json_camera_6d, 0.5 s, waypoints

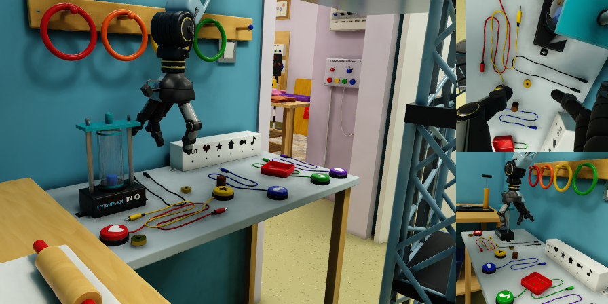R -142 -27 978, -4 96 26, -80 -19 57, 74, tips 0 -50 176, 30 123 158, 0 47 178, -30 125 157. Camera 370, 3 -97 -25
{"arm": {"position": [-0.142, -0.027, 0.978], "rotation": [-0.600, 0.186, -0.778, -0.799, -0.189, 0.571], "gripper": 0.074, "thumb": [0.000, -0.050, 0.176], "index": [0.030, 0.123, 0.158], "middle": [0.000, 0.047, 0.178], "ring": [-0.030, 0.125, 0.157]}}

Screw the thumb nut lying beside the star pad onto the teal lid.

{"arm": {"position": [-0.111, 0.052, 1.022], "rotation": [-0.551, 0.195, -0.811, -0.834, -0.173, 0.525], "gripper": 0.074, "thumb": [0.000, -0.048, 0.176], "index": [0.030, 0.125, 0.157], "middle": [0.000, 0.047, 0.178], "ring": [-0.030, 0.125, 0.157]}}
